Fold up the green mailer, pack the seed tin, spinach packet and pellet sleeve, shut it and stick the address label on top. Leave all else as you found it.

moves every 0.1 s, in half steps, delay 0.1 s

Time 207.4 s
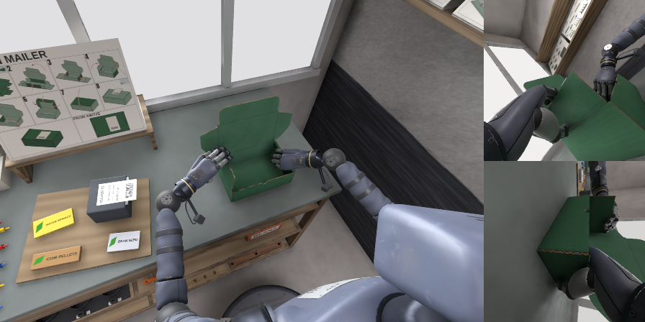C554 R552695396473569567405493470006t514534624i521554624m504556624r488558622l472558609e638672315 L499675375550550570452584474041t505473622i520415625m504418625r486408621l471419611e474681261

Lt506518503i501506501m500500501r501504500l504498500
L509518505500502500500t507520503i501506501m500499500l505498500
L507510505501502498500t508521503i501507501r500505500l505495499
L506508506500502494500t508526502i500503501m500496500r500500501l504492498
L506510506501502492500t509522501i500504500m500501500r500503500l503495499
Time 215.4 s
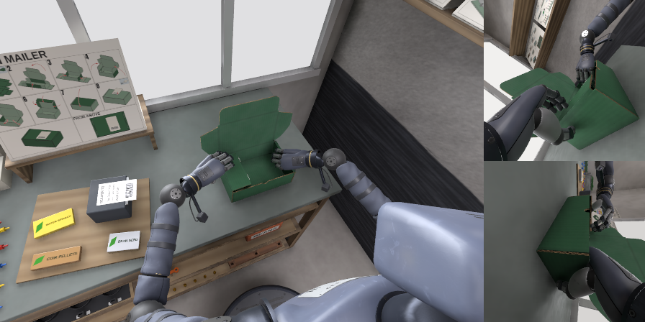C554 R552695396473569567405493469006t514534624i521554624m504556624r488558622l472558609e638672315 L501682376533568565432565467040t515482624i521428625m504425625r488424622l472423609e459674261

hold
Rt503514495 Lt501498500i500498500
hold
Lt501497500
Li500499500
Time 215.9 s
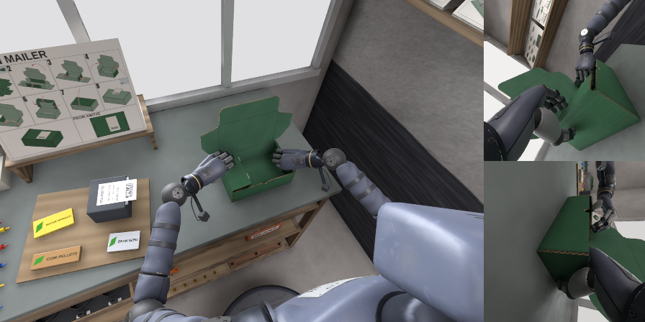C554 R552695396473569567405493469006t514534624i521554624m504556624r488558622l472558609e638672315 L501681376532569565431564466043t515483624i521425625m504425625r488424622l472423609e459674262

L503506503499500502500
L508512501499498515500t501496501
L513520500497496527500t501498500r500503500l500502500e477484500
L511526500496494530500t502492499i500505499m500502499r500506500l500505500
L508528501498494531500t503493499
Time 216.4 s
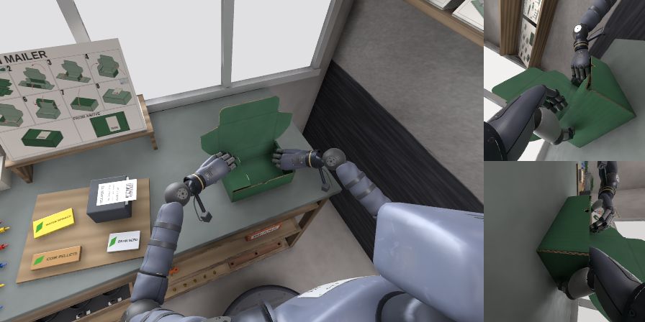C554 R552695396473569567405493469006t514534624i521554624m504556624r488558622l472558609e638672315 L502684375521574564424554463043t513482625i521424625m504425625r488426622l472424609e455671262

L504528501500496530500t503493499m500502500r500504500l500504500
L503528499498498529500
L500524500498498525500i500503500m500501500
L500518500499498521500t502495500i500504500m500502500r500502500l500502500
L499514502501498522500t502495500i500505500m500503500
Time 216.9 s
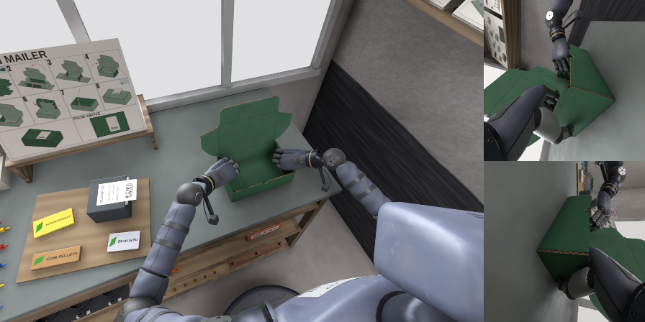C554 R552695396473569567405493469006t514534624i521554624m504556624r488558622l472558609e638672315 L502689375500577564415533460034t514477623i521428625m504427625r488431622l472429609e455671263

L499514502501498522500t501494499i500505500m500503500r500502500
L497514501501496526500t501493498i500506499m500504499r500502500l501503500
Rt502514496 L494516500503496529500t501491498i500506499m500504499r500503500
L491514501504498525500i500507499l500503500
L492514499505498521500t501493499i500508499m500502500
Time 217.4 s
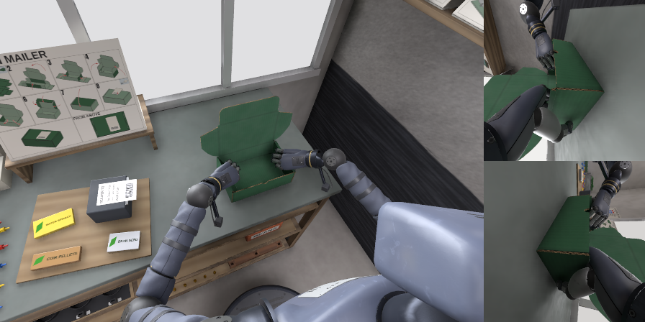C554 R552695396473569567405493469006t514534624i521554624m504556624r488558622l472558609e638672315 L500691374479572566410512458022t515469622i521432625m504433624r488435622l473433609e458673263

Rl500498499 Lt501493499i500511498m500503500r500502500l500502500
Lt501493499
Lt501491498i500512497m500505499r500503500l500502500
Lt501489497i500513497m500505499l500502500
Rl501499500 L492510504t502488497i500513497m500505499r500502500l500502500
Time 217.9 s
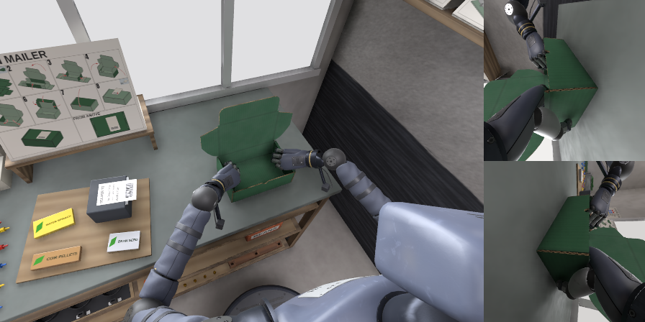C554 R552695396473569567405493469006t514534624i521554624m504556624r488558622l472558609e638672315 L500692374474569568409507458016t514466623i521434625m504435624r488437622l472435609e458673263

Lt502486496i500514497m500505499r500502500l500502500
Lt503485495i500514496m500506498r500504499l500502500
Rl500499500 Lt503484494i499515495m500507498r500505498l500502500
Lt503483494i499515495m500507498l500502500
Lt504482494i499515495
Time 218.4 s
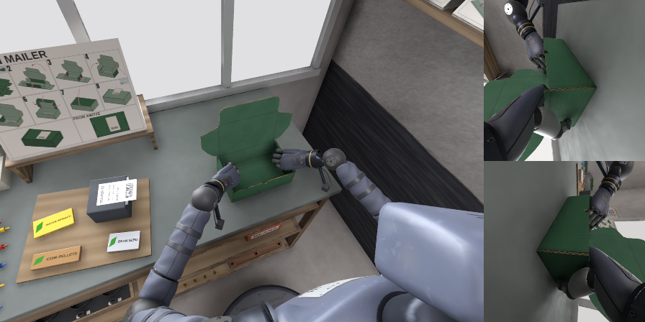C554 R552695396473569567405493469006t514534624i521554624m504556624r488558622l472558609e638672315 L500692374474569567409507458012t514464622i521437625m504438624r487439622l472438609e458673262

Lt504481493i500516495m500507498l500501500
Rl500498499 Lt504479492i500516494m501508497l500501500
Lt505478491i499517494l500502500
Lt505477491i499517494m501509497r501504499
Rl500499500 Lt505476490i499518493m500509496
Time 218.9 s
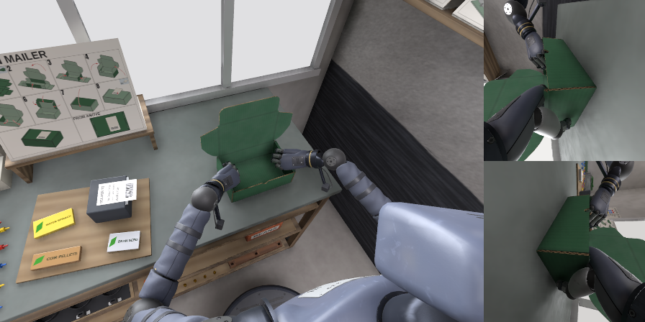C554 R552695396473569567405493469006t514534624i521554624m504556624r488558622l472558609e638672315 L500692374474569567409507458010t514464622i521439625m505439625r487439621l472441609e458673263

Rt503514495 L494516504
L494530504t505474489i499518493m500509496r500505498l501502499
L495542502
Rt503514496r500498499 L497552503t506472487i499515494
L496556505t507472486
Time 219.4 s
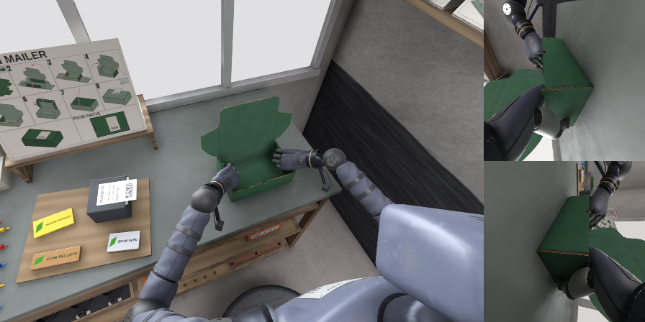C554 R552695396473569567405493469006t514534624i521554624m504556624r488558622l472558609e637672315 L499693374474568569410508458004t511462622i521445623m504442623r487441621l472440609e459674262

Lt508471485i499513494
L496544505t509470485
L496524505t509469485
L496514505
Rr500499500 L496514505
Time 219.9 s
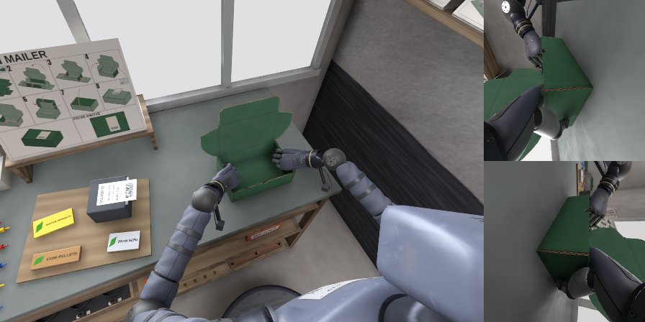C554 R552695396473569567405493469006t514534624i521554624m504556624r487557621l472558609e638672315 L499693374473569567410506457003t511462621i522444624m504442623r487441621l472440609e458674262

L499514504500502500500i498514493m500507497
hold
Rr501498499
L498518506t507476489i500511495m500505498r501503499l501502500
L497526503t506481493i500509497m501504499
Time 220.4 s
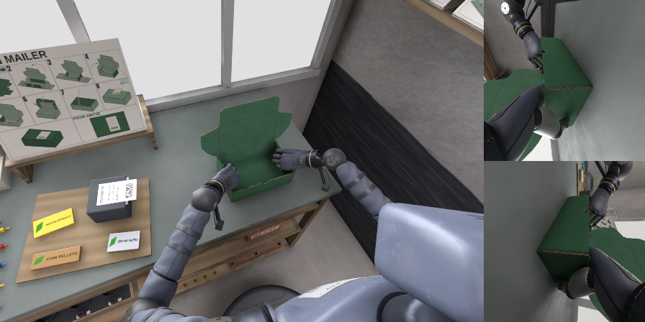C554 R552695396473569567405493469006t514534624i521554624m504556624r488557621l472558609e638672315 L499693374473569567410506458003t511461621i520444623m504442624r487441621l472440609e458673262

Rr500499500 L497536503t506484494i500507497m501503499r500502500e508508490
L497548503t506486495i500505498m500502499r500501500
L495558502t506488496m500501499
Rr500498499 L495564502t506489497i500503499r500502499
L493562502t506489497
